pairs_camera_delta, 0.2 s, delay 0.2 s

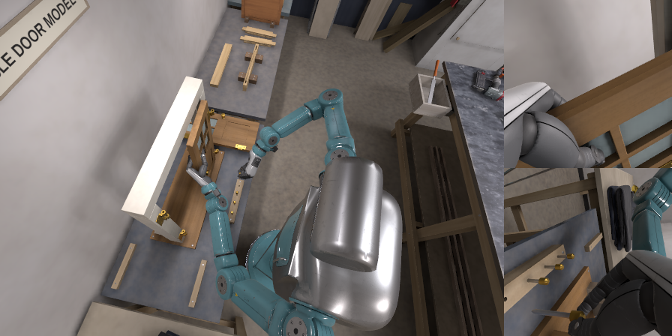R -53 25 1025, -65 28 71, -10 89 -45, 0, tips 15 36 125, 16 57 125, 7 44 64. L -203 -66 884, 19 -98 8, 98 19 1, 0, tips 14 -40 124, 21 -51 125, 6 -52 125. Base. Camera 1098, 7 -44 -89

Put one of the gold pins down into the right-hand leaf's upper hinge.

R: position x=-14 y=-73 z=-64 rotation rx=-0.6 ry=-0.1 rz=+0.8 thumb thumb_x=+1 thumb_y=+9 thumb_z=-3 index index_x=+1 index_y=-7 index_z=-2 middle middle_x=+0 middle_y=+0 middle_z=-1 | L: position x=-3 y=-1 z=-2 rotation rx=+0.4 ry=+0.1 rz=-0.1 thumb thumb_x=+8 thumb_y=-35 thumb_z=-20 index index_x=-3 index_y=+25 index_z=-14 middle middle_x=-1 middle_y=+12 middle_z=-7 | base forward=+0 left=+0 turn_left=+0.0
